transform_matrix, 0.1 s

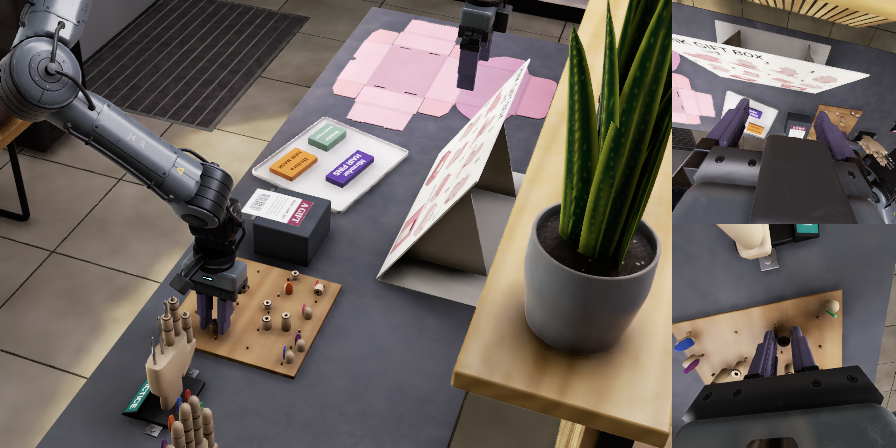R 272 -446 30, 0 -11 -99, -100 0 0, 23. L 575 -54 377, 0 0 -100, 0 -100 0, 94. Base. Camera 821 -1441 1163, -25 73 -63, 94 35 3
right matrix: 0.001 -1.000 0.001 0.272 -0.993 -0.001 -0.114 -0.446 0.114 -0.001 -0.993 0.030; gripper: 0.023
left matrix: 1.000 0.000 0.000 0.575 0.000 -1.000 0.000 -0.054 0.000 0.000 -1.000 0.377; gripper: 0.094
base: 0.000 0.000 0.000

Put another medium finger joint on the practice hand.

right matrix: 0.002 -1.000 0.001 0.273 -0.993 -0.002 -0.115 -0.446 0.115 -0.001 -0.993 0.030; gripper: 0.000
